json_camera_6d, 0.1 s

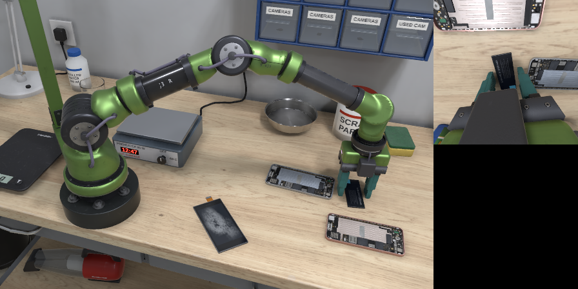R 318 105 933, -1 80 60, -99 -8 10, 50. Camera 656, 1 -80 -60
{"arm": {"position": [0.318, 0.105, 0.933], "rotation": [-0.124, 0.596, -0.793, -0.992, -0.079, 0.096], "gripper": 0.050}}

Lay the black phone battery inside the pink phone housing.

{"arm": {"position": [0.318, 0.105, 0.933], "rotation": [-0.124, 0.596, -0.793, -0.992, -0.079, 0.096], "gripper": 0.046}}
